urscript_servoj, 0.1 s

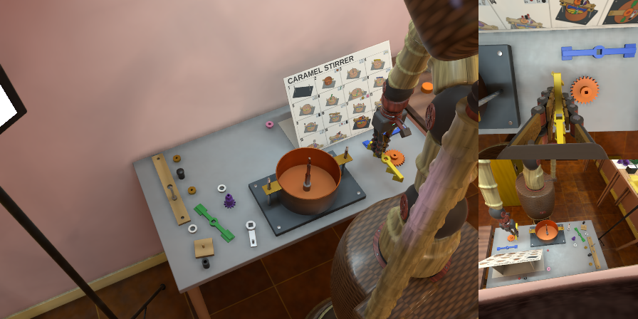R joints 41 15 44 102 1 19 -30, 372 -298 885, 0 0 -100, -20 -98 0, 12. Torso joints 313. Camera -149 565 2067, 52 -31 -79, -59 -81 -7
servoj([0.7202, 0.2625, 0.7609, 1.7789, 0.0111, 0.3319, -0.5278])
rq_move(231)
set_torso([0.313])

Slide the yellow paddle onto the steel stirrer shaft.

servoj([0.6682, 0.1604, 0.7275, 1.8500, 0.0038, 0.4036, -0.5987])
rq_move(249)
